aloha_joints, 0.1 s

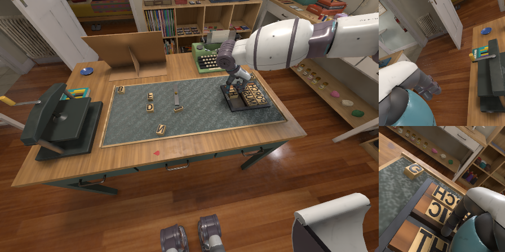R joints 129 51 -119 100 70 -95 144, 721 -403 56, 0 3 -100, -6 -100 -3, 36, tips 22 19 153, 21 95 155, 9 55 81. L joints 146 115 -75 137 82 -99 44, 370 563 395, 0 0 -100, -88 -48 0, 119, tips 22 14 152, 30 -130 154, 6 -130 154. Torso joints 387. Base. Camera 220 -16 563, 53 -12 -84, -23 -97 0
[2.553, 2.012, -1.307, 2.389, 1.434, -1.729, 0.767, 1.00, 0.022, 0.014, 0.152, 0.030, -0.130, 0.154, 0.006, -0.130, 0.154, 2.243, 0.898, -2.070, 1.744, 1.213, -1.664, 2.515, 0.30, 0.022, 0.019, 0.153, 0.021, 0.095, 0.155, 0.009, 0.055, 0.081, 0.387, 0.000, 0.000, 0.000]

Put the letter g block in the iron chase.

[2.553, 2.011, -1.307, 2.389, 1.434, -1.730, 0.768, 1.00, 0.022, 0.014, 0.152, 0.030, -0.130, 0.154, 0.006, -0.130, 0.154, 2.261, 0.893, -2.064, 1.729, 1.215, -1.700, 2.493, 0.29, 0.022, 0.020, 0.153, 0.021, 0.095, 0.155, 0.009, 0.055, 0.088, 0.387, 0.000, 0.000, 0.000]
